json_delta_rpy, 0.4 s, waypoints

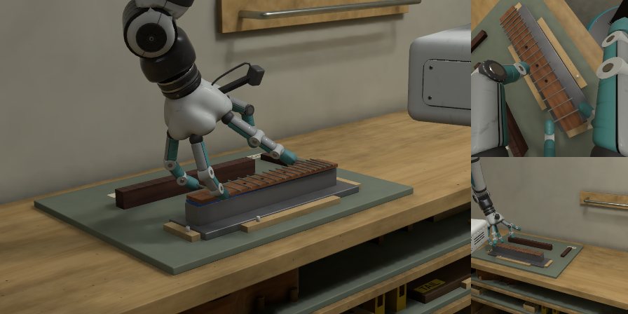R 543 -20 100, -13 -49 -86, 22 83 -51, 101, tips 0 -58 147, 109 -35 133, 34 47 147, -34 47 147, -111 -35 131. Base. Camera -119 904 415, 55 -79 -26, -82 -57 -2

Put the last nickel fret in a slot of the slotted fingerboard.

{"arm": {"position": {"x": -0.2, "y": 2.9, "z": -5.8}, "rotation": {"roll": -0.1, "pitch": 0.1, "yaw": -1.0}, "thumb": {"thumb_x": 0.0, "thumb_y": -1.5, "thumb_z": 0.0}, "index": {"index_x": 4.1, "index_y": -1.3, "index_z": -4.1}, "middle": {"middle_x": -0.8, "middle_y": 0.2, "middle_z": 0.0}, "ring": {"ring_x": 0.0, "ring_y": 0.5, "ring_z": 0.0}, "little": {"little_x": -3.1, "little_y": -0.8, "little_z": -3.2}}, "base": {"forward": 0.0, "left": -0.1, "turn_left": 0.0}}
